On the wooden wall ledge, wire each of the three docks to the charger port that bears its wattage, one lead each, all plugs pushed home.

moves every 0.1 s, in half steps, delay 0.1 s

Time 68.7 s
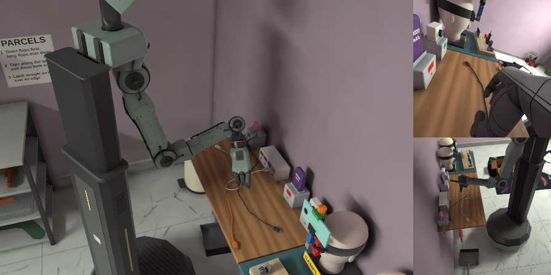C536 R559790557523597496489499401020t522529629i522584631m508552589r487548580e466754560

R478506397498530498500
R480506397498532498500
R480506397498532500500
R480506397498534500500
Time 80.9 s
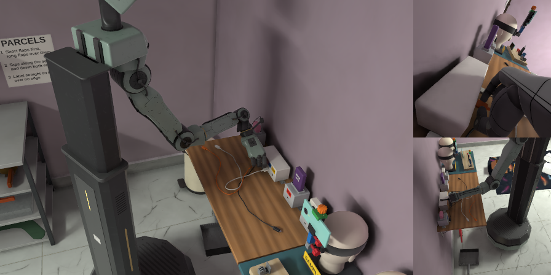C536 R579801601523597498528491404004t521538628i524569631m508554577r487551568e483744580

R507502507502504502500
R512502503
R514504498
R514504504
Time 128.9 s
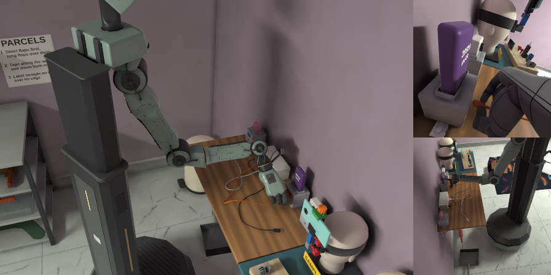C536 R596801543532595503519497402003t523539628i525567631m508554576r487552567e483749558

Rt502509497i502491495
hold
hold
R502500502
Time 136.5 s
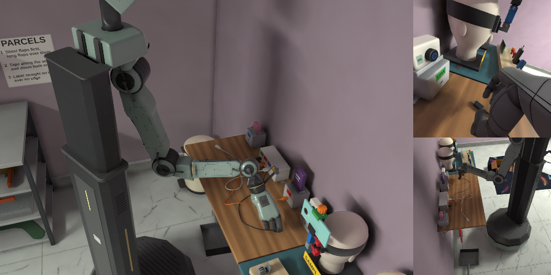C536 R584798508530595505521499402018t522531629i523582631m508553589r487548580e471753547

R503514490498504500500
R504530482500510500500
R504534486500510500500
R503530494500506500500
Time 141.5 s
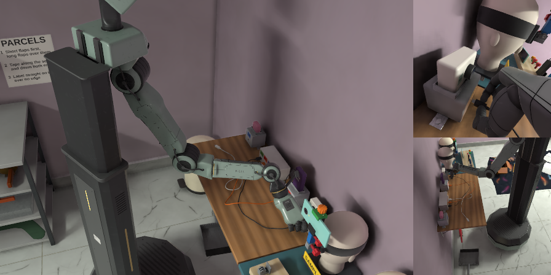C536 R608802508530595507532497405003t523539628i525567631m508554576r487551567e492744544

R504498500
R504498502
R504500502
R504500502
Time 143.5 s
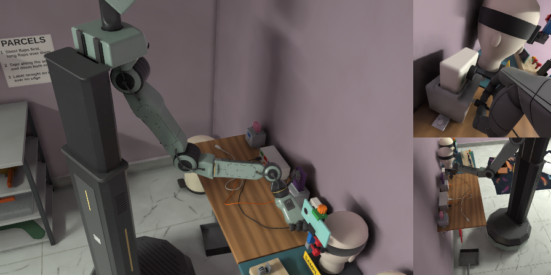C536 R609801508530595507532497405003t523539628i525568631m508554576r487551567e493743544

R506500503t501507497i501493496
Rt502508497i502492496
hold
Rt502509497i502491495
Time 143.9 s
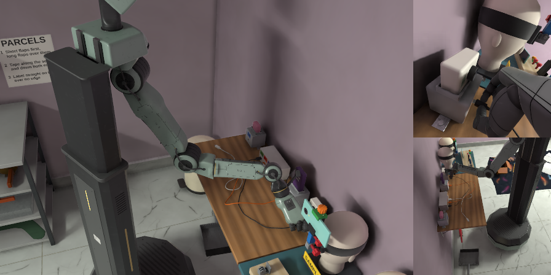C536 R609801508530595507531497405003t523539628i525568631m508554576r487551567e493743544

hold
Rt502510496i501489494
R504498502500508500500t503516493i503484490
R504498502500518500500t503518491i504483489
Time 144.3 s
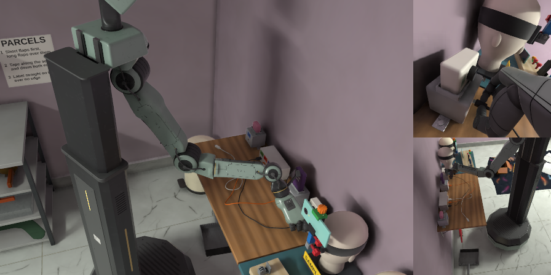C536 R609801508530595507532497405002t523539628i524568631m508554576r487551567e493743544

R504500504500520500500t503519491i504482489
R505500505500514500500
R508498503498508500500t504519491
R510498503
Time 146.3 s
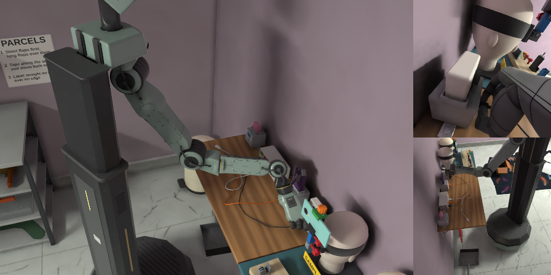C536 R611801509531595503518497402001t519541628i525568632m508554576r487551567e499740546

R513500510
R513500506
R513500508
R513500510
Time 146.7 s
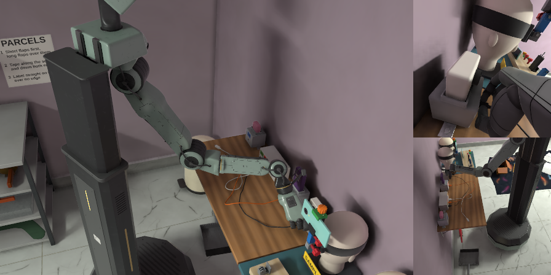C536 R611801509531595503518497402001t519541628i525569632m508554576r487551567e499740546

hold
hold
hold
R505500505t503509496i502489494
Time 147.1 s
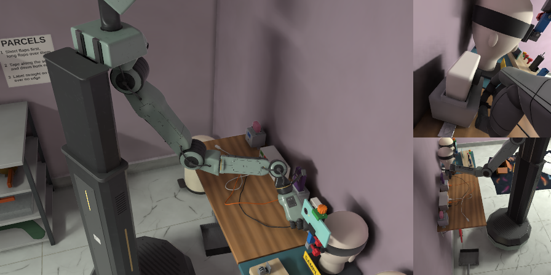C536 R611801509531595502518497402001t519541628i525569632m508554576r487551567e499740546

R500500500t500499500i500499500
R498500500i500501500
Rt500499500
R502500500t500499500i500501500
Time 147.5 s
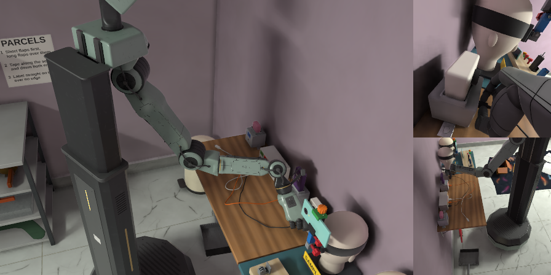C536 R611801509531595503518497402003t519540628i524570632m508554576r487551567e498741546

hold
Rt500494501i499505499m500500501r500500501
R500500500t502493500i499508498m500499506r500498506
Rt502495501i499506499m500498509r500499506
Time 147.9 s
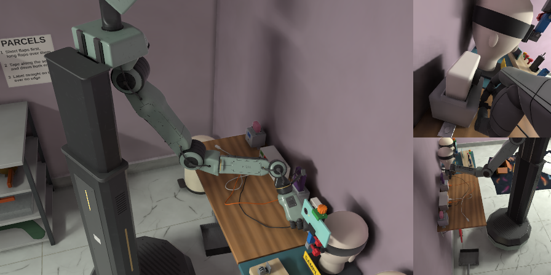C536 R611801509531595503518497402008t519536628i524573632m508554576r487551568e498741546

Rt503500500m500498509r500499506
R498498500t502503500i500499500m500500507r500499506
R488490497t501503500r500499505
R475484493m500501503r500499504
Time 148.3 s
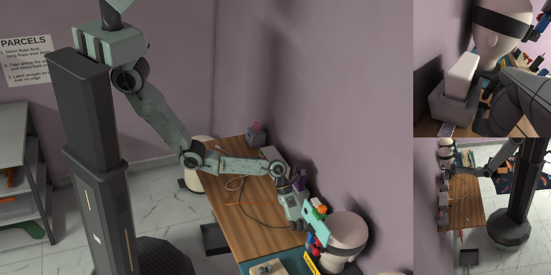C536 R611801509531595503518497402011t522534628i523577631m508552586r487549575e498741546

R455482487
R446486482
R463492488
hold
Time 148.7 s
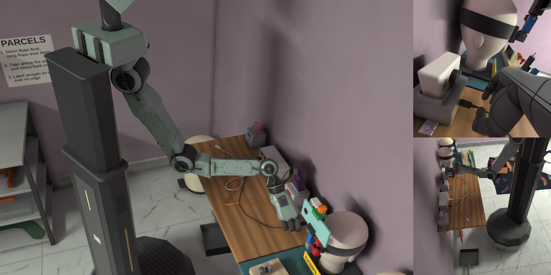C536 R601797506531595503518497402009t522536629i524577631m508552589r487548579e489746546

hold
hold
hold
hold
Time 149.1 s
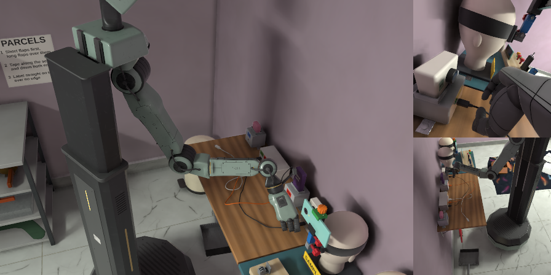C536 R601797506531595503518497402009t522536629i524577631m508552589r487548579e488746546

hold
R500498500
hold
hold
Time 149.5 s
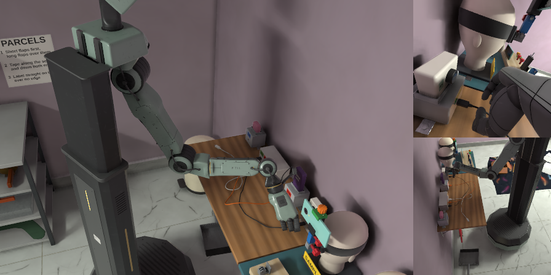C536 R601797506531595503518497402009t522536629i524577631m508552589r487548579e488746546

hold
R481476506500494500500t500496500i499504500
R462454516500486500500t500493500i499506500
R449460540500476500500t500494500
R446476566500470500500
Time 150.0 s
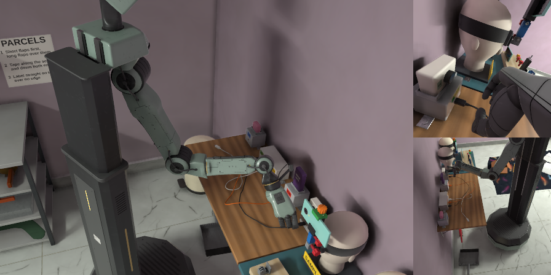C536 R597792507531595504523497403014t522533629i523580631m508553589r487548579e483748546

R450492583500466500500
R453500589502464500500
R453504589502464502500
R453506589502464502500
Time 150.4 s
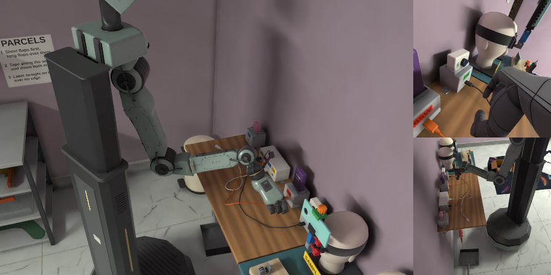C536 R585788524529595511546496412019t522530629i523583631m508553589r487548579e467754550

R455506589502464500500
R455504589502464500500
R455504589502466500500
R455506589502466500500
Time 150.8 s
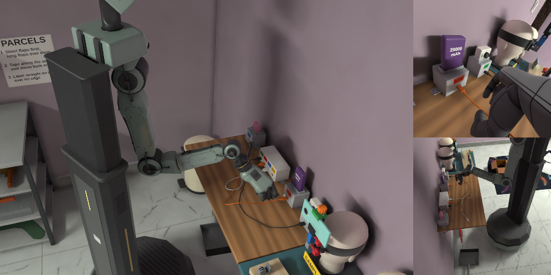C536 R575789544524595518568497427019t522530629i523583631m508553589r487548579e453756552

R455506589502464500500
R455504589502464500500
R453504591502464500500
R453506591502464502500
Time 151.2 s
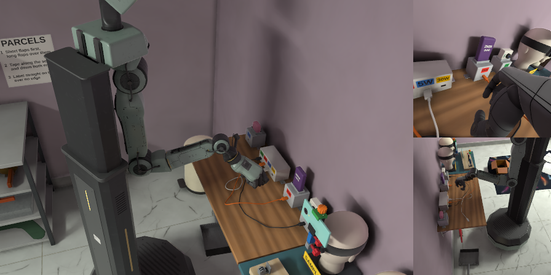C536 R565790564519595524585497447019t522530629i523583631m508553589r487548579e443756552

R455506589502464502500
R455506589504464500500
R455504589504464500500
R455504589502464502500
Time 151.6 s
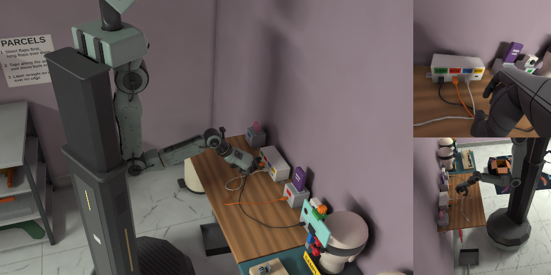C536 R556791582512595527595497468019t522530629i523583631m508553589r487548579e436756550

R455504591502464502500
R455506591502464500500
R455506591502466500500
R453506591502466502500
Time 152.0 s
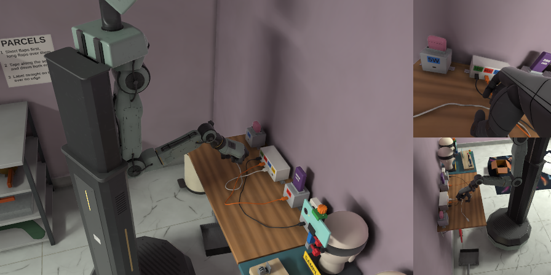C536 R544792604503595530600497498019t522530629i523583631m508553589r487548579e435756548

R453506591502464502500
R455508591502464502500
R457514588502464500500
R458520584502466500500
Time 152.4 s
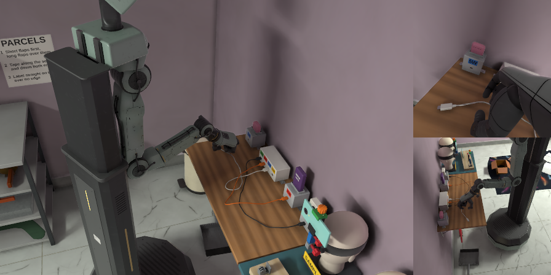C536 R535793621496595530598498521019t522530629i523583631m508553589r487548579e438756548

R464522566502474502500
R475520545502480502500
R487512525
hold
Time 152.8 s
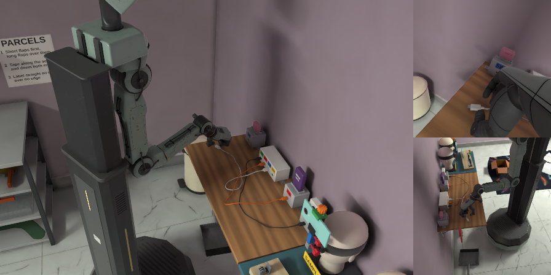C536 R526798638488595528590498544019t522530629i523583631m508553589r487548579e442756550

hold
hold
R508518501
R516534502
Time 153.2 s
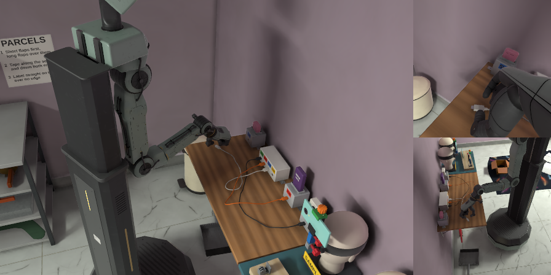C536 R525798639488595528590498544019t522530629i523583631m508553589r487548579e442756550

R514534502
R508528501
R502522500
R500514500
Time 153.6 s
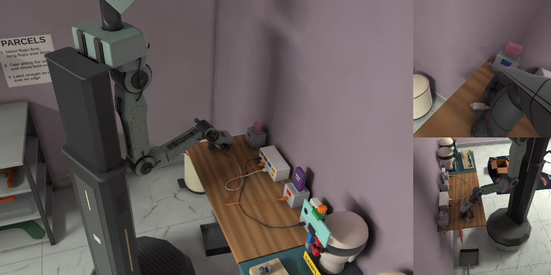C536 R528805640488595528590498545019t522530629i523583631m508553589r487548579e444756551

R500508500
hold
hold
Rt500503501i501496500
Rt500505500i501495500
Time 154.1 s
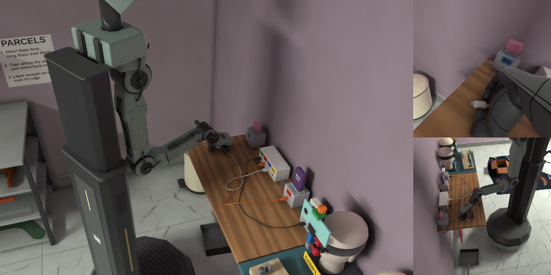C536 R528807640488595529590498544019t523530628i523583631m508553589r487548579e444756551

Ri501495500
Ri500495500
Ri500495500
Rt499502501i500495500
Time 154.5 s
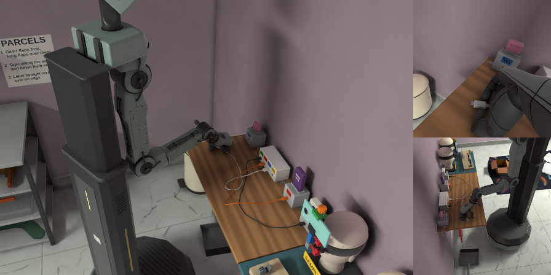C536 R528807640488595528590498544012t523534628i524577631m508553589r487548579e444756551

Rt499503501i501495500
Rt499504501i500495500
Rt500504500i501495500
Rt500504500i501495500
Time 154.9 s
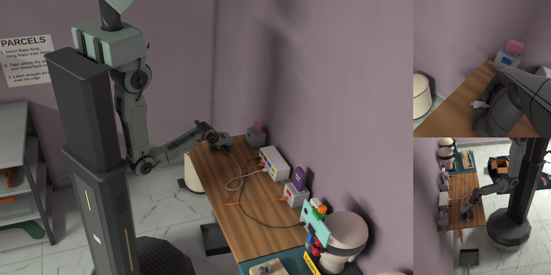C536 R528807640488595529590498544006t523537629i524571631m508553589r487548579e444756551

Rt499500499i500498499
Rt500503498i501496497m500500498r500500498
Rt500507497i501492495m500500496r500500496
R498502500t500508496
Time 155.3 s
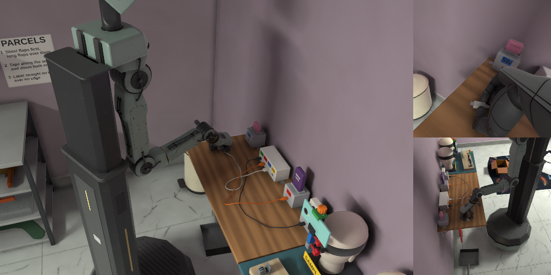C536 R528807640488595529590498544004t523538628i524569631m508553589r487548579e444756551

Rt500510497i501491496m500500496r500500496
Rt500508498i501492497m500500496r500500497
Rt500505499i501495498m500500496r500500497
Rt500505498i501494497m500500496r500501497
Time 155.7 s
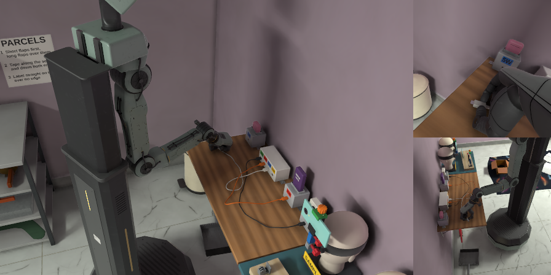C536 R528807640488595528590498544002t523539628i525568630m508553584r487549574e443756551

Rt500507497i502493496m500500496r500501497
R500496500500502500500t500508497i502491496r500501497
R500486500500508500500t500509496i502490495m500500497r500501497
R500480500500518500500t500506498i501493497m500501497
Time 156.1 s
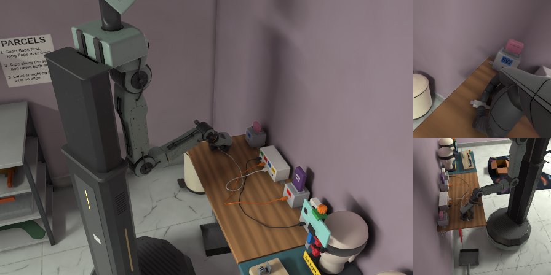C536 R528807640488595528590498544002t523539628i525568631m508553579r487549571e443756551

R500480500500528500500t499504499i500496498r500501498
R502482502500534500500t499505498i500495497r500502499
R504484502500536500500t500506497i501494496
R508486503500536500500t501507497i502493496
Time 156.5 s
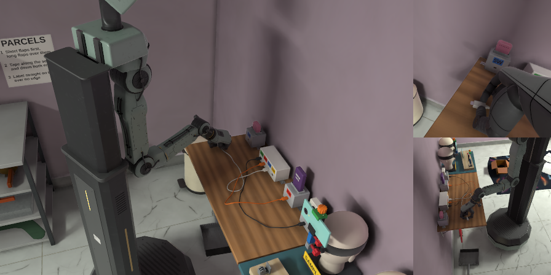C536 R528803640493595530596498529003t523539629i525567631m508554576r487551568e442756550

R510488503500536500500t501508497i502492496
R512488501500536500500t500509496i501491495
R512492501500536500500t500509496
R514494504500536500500t500510496i501489495
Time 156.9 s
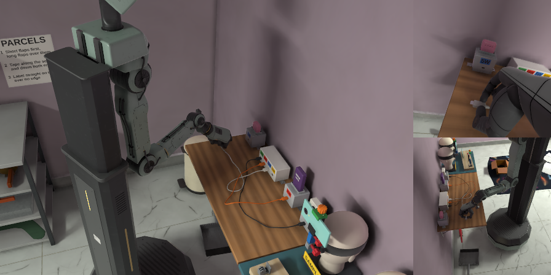C536 R531799640502595532600498497003t523539629i525567631m508554576r487552567e445756553

R513494506500536500500
R514496504498536498500
R516498504498534500500
R515498506500534500500
